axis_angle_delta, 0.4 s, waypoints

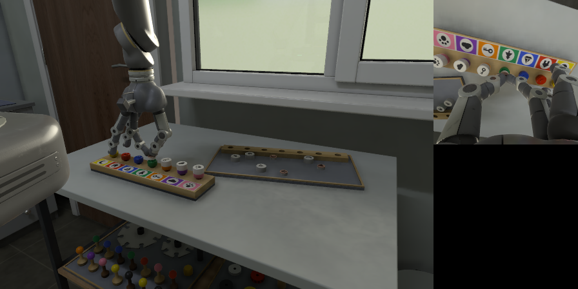R 523 16 79, 0 0 -100, 6 100 0, 0, tips 0 -11 176, 30 98 176, 0 10 178, -30 95 176. Base. Camera -116 -360 351, 90 27 -35, 28 -96 -2

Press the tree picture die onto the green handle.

position: -0.1 -0.1 -2.0; thumb: 0.0 3.4 -2.1; index: 0.0 0.0 0.0; middle: 0.0 -4.8 -3.6; ring: 0.0 0.0 0.0
base: 0.0 0.0 0.0
